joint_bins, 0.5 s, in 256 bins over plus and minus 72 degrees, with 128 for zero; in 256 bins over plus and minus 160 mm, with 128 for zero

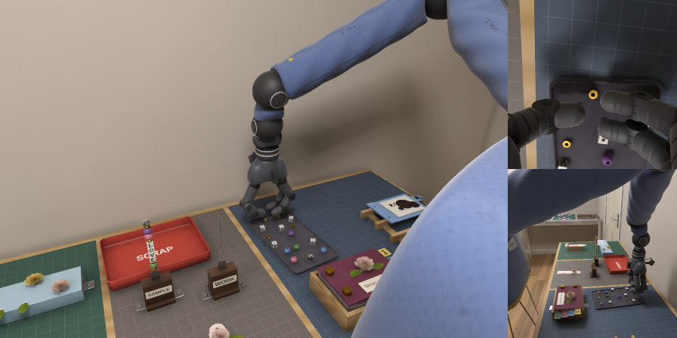R joints 119 25 -127 112 -59 16 -96, 704 -102 31, -1 0 -100, -2 -100 0, 13, tips 0 -19 159, 15 17 160, -15 17 160. Torso joints 598. Camera -28 330 609, 78 -42 -46, -48 -88 -1

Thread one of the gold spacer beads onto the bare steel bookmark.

123 130 130 128 127 123 127 21 128 128 128 128 128 128 128 128 128 129
